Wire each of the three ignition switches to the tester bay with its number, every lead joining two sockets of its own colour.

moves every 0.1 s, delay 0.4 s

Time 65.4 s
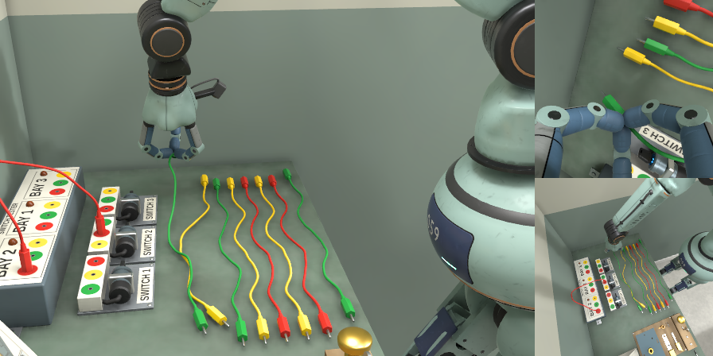C524 R459597492495596527498527404002t500492630i509503633m492503633e522475462

R487490484483504503500t500504498
R486491484483504503500
R487492485483505503500
R487493485483505503500
R485495487483504503500
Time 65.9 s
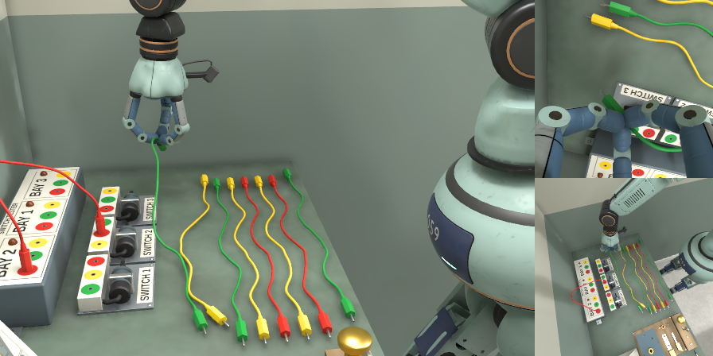C524 R452589482491599493488492401001t500492630i509503633m492503633e524474466

R483498488483504503500
R482502491483505503500
R480506493483505503500
R482511494486504503500
R486517496489503502500
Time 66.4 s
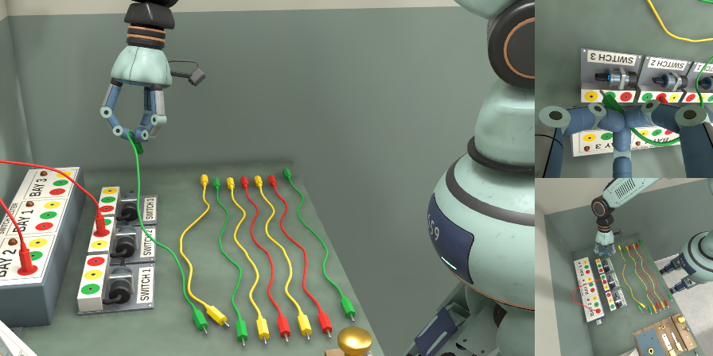C524 R445586474486593467481464408001t500492630i509503633m492503633e521478471

R492521497493502501500
R496523499t500502499i491497494m509497494
R499519500499501501500
R500514500
R500508500
